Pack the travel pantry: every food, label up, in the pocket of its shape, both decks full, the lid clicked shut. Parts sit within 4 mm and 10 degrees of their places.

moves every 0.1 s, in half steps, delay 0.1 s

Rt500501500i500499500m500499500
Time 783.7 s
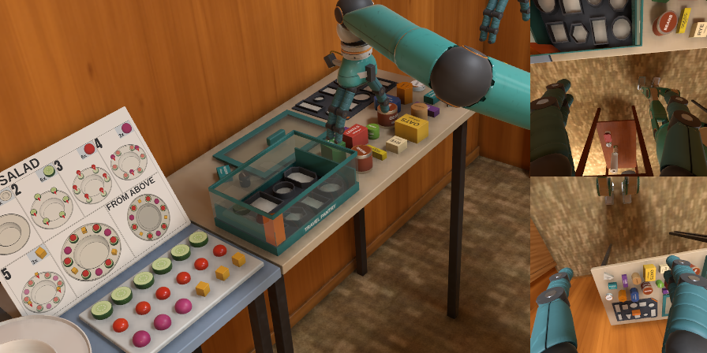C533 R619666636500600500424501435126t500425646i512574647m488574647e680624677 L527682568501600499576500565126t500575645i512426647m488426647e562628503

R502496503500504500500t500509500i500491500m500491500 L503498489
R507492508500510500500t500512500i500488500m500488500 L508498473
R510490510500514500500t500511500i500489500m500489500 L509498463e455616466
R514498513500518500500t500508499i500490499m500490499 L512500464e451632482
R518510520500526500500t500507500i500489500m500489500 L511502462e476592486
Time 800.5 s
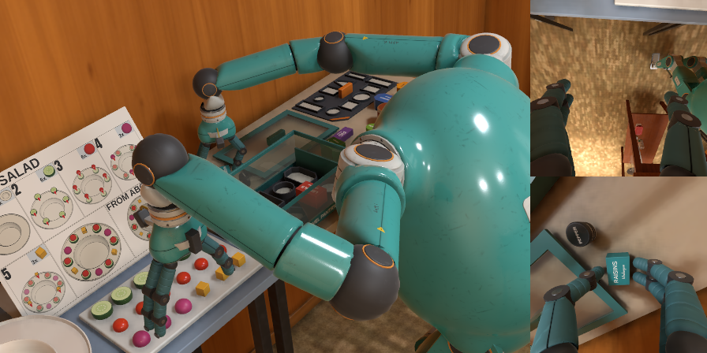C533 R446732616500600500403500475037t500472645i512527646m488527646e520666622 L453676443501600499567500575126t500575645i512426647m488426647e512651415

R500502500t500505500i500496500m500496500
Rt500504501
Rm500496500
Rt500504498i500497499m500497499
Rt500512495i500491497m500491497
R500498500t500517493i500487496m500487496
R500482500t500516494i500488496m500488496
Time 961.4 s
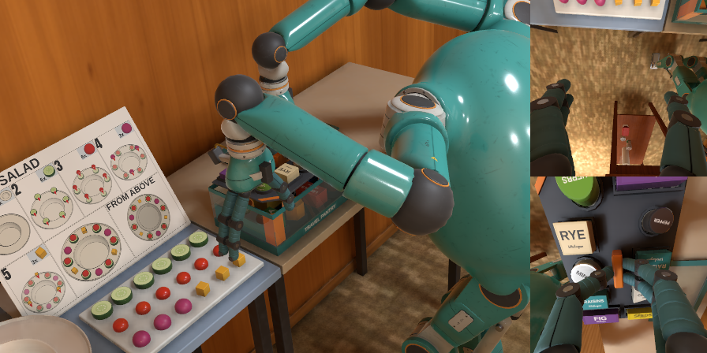C533 R486700578500600500426500567008t500486644i512511647m488512646e545631623 L477676481501600499566500575126t500575645i512426647m488426647e537650454

hold
hold
R501502502501502502500
R501506502502502503500
R499504503502500503500
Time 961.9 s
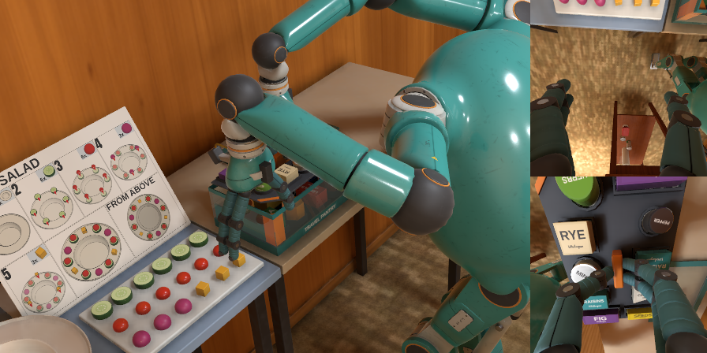C533 R485700578499600500426499567008t500486644i512511647m488512646e545631623 L477676481501600499566500575126t500575645i512426647m488426647e537650453

hold
R501498502
hold
hold
hold
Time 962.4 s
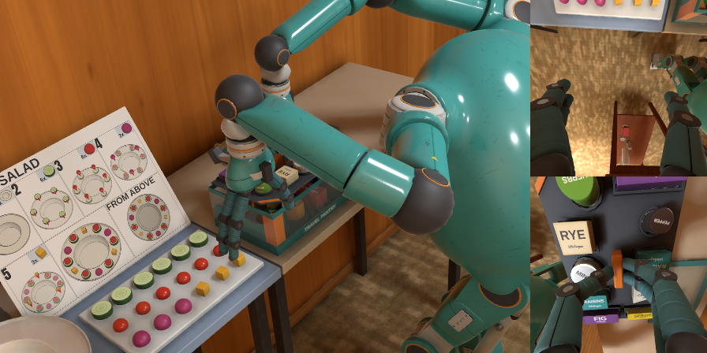C533 R485701578498600501426498567008t500486644i512511647m488512646e545631623 L477676481501600499566500575126t500575645i512426647m488426647e537650453

R500498500
R500502500502500499500
R500506500
R500506500
R500506500
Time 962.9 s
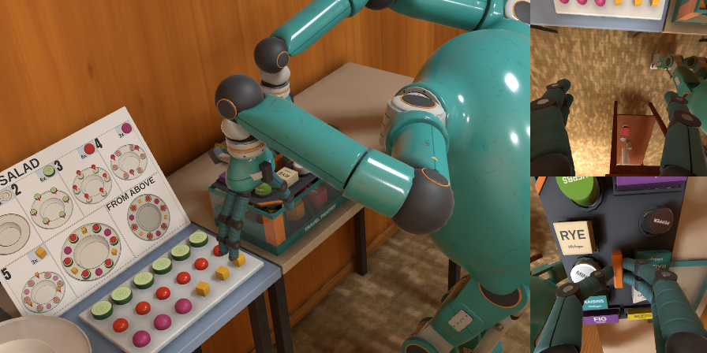C533 R485702578498600502426497567008t500486644i512511647m488512646e544631623 L477676481501600499566500575126t500575645i512426647m488426647e537650453

R502508499
R502508499
R500508500
R500508500
R500508500
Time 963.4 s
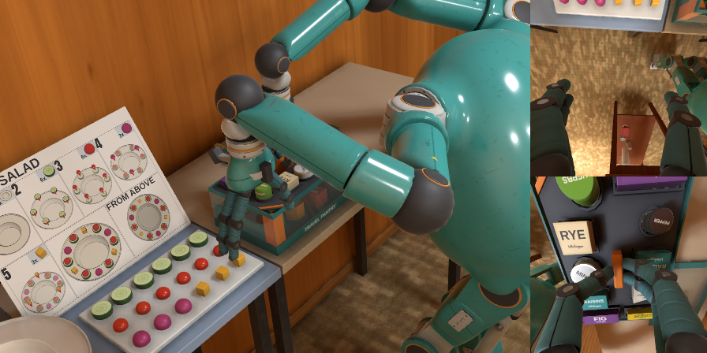C533 R485705578498600502426497567008t500486644i512511647m488512646e544633623 L477676481501600499566500575126t500575645i512426647m488426647e537650453

R500508500
R500510500
R500510500
R500508500
R502508499
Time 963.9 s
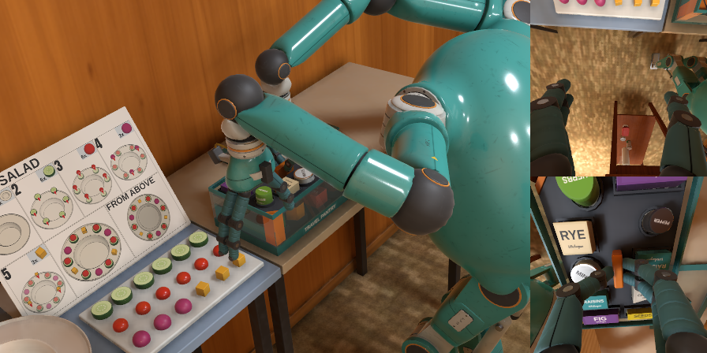C533 R485709578498600502426497567008t500486644i512511647m488512646e543634623 L477676481501600499566500575126t500575645i512426647m488426647e537650453

R502508499
R500508500
R500508500
R500508500
R502508499
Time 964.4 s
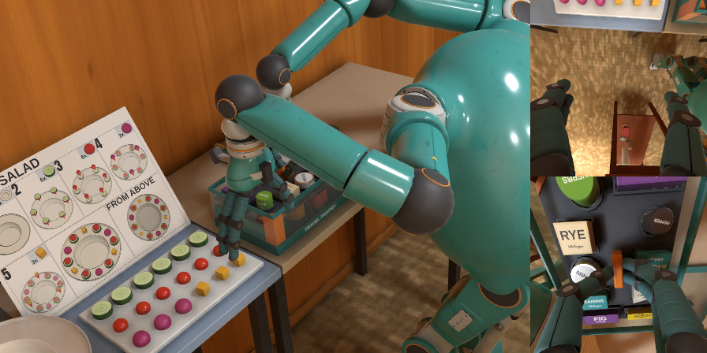C533 R485712578498600502426497567008t500486644i512511647m488512646e543636623 L477676481501600499566500575126t500575645i512426647m488426647e537650453

R502508499
R500508500
R500510500t500517493i500486494m500487495
R500508500t500506498i500495498m500495498
Rt500499500i500501500m500501500
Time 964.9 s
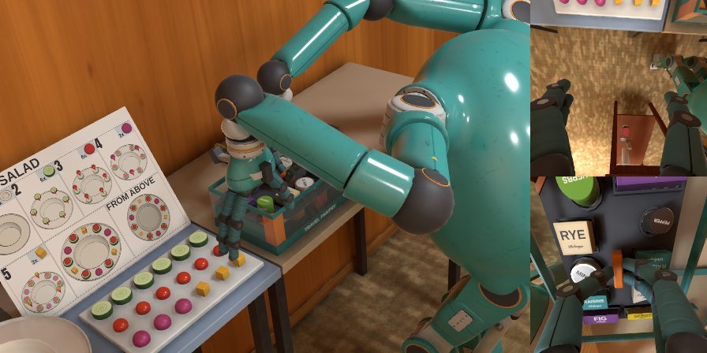C533 R485715578498600502426497567008t500486645i512511647m488512646e542637623 L477676481501600499566500575126t500575645i512426647m488426647e537650453

Rt500498500i500502500m500502500
Rt500497500i500503500m500503500
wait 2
Ri500503500m500502500
hold
Rm500502500
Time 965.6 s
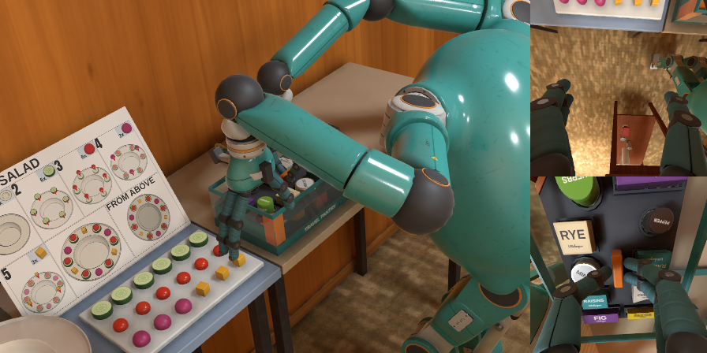C533 R485715578498600502426497567016t500482645i512516647m488516646e542638623 L478676481501600499566500575126t500575645i512426647m488426647e537650453

Rt500499500
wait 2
R501482502e503486498
R499464510t500496500i500504500m500504500e510476506
R496456537e512472525
R494462567e511474549
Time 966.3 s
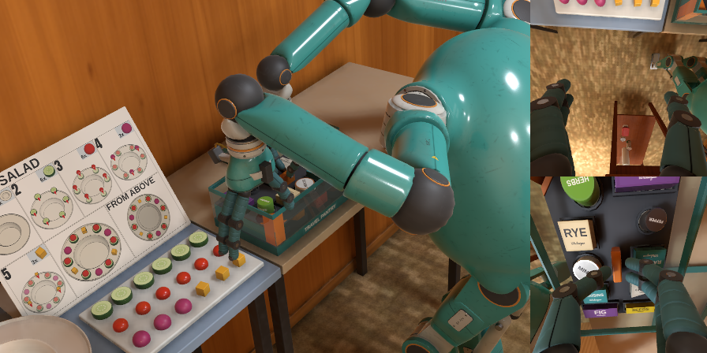C533 R485711579498600502426497567020t500481645i512518647m488518646e543635624 L478676481501600500566500575126t500575645i512426647m488426647e537650453

R493468589500502500500
R491472597
R494498600
R491498602499500498500
R491502602e512504558
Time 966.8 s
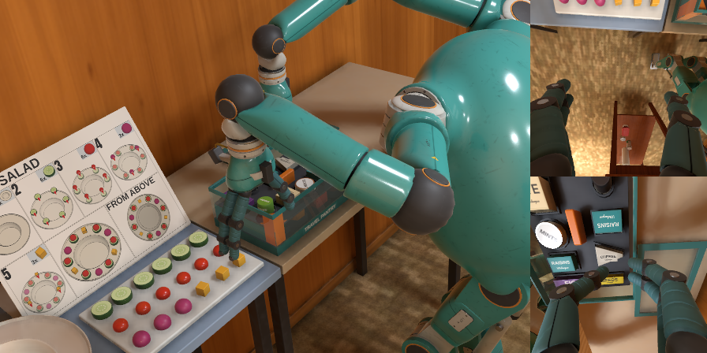C533 R483704602498600502427497568026t500478645i512521647m488521647e546630640 L478676481501600499566500575126t500575645i512426647m488426647e537650453

R493508601499502498500e511506551
R493514598
R492520599
R492532596
R492540592
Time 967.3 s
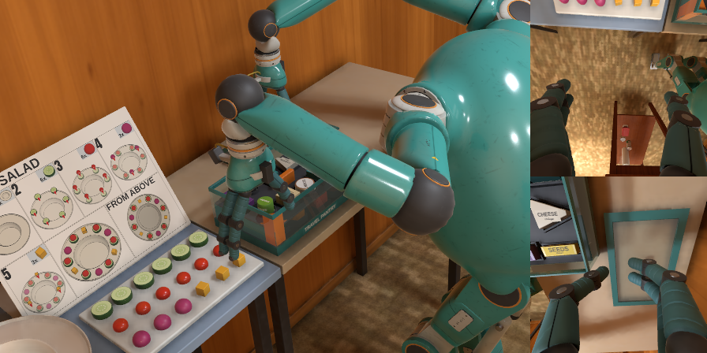C533 R481706630499600500427499569026t500478645i512521647m488521647e550633656 L478676481501600500566500575126t500575645i512426647m488426647e537650453

R493552577499502498500e502534529
R496562562
R497558536
R498542517
R498522505
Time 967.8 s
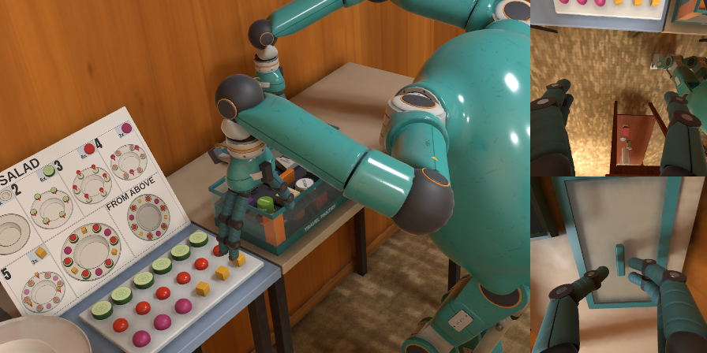C533 R479720649500600499428500569026t500478645i512521647m488521647e550644664 L477676481501600499566500575126t500575645i512426647m488426647e537650453

R500508500
hold
hold
R502512499
R501526497503498501500
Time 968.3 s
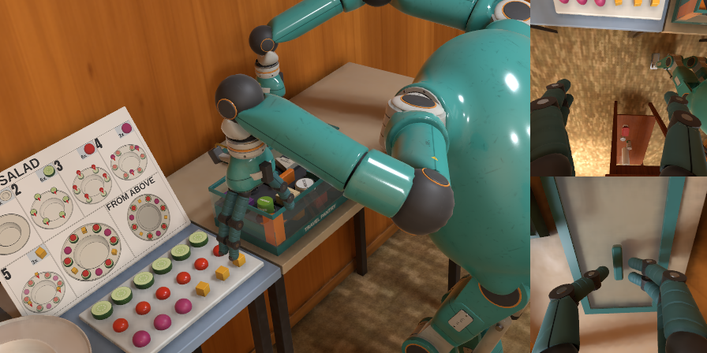C533 R479724649500600500428500569026t500478645i512521647m488521647e549645665 L478676481501600499566500575126t500575645i512426647m488426647e537650453

R501532497
R500528500t500503500i500495500m500496500
R501522502t500504500m500495500
R500514500i500494500
Rt500504501i500494500m500495500
